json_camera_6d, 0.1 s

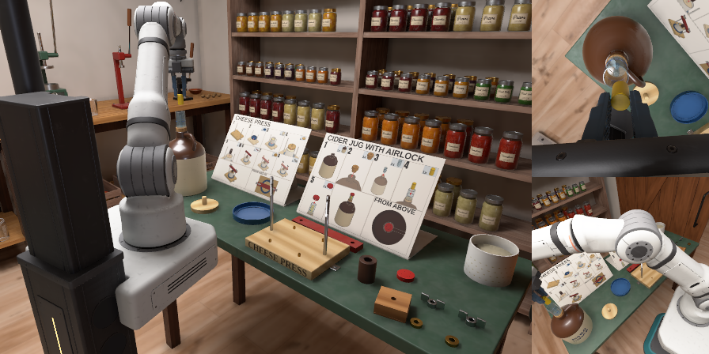R -319 -313 1411, 0 94 35, 100 -3 9, 20. Base. Camera 1378, 0 -93 -36
{"arm": {"position": [-0.319, -0.313, 1.411], "rotation": [-0.095, -0.344, 0.934, 0.995, -0.033, 0.090], "gripper": 0.020}, "base": [0.000, 0.000, 0.000]}

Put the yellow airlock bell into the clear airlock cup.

{"arm": {"position": [-0.324, -0.309, 1.417], "rotation": [-0.096, -0.343, 0.934, 0.995, -0.034, 0.090], "gripper": 0.012}, "base": [0.000, 0.000, 0.000]}
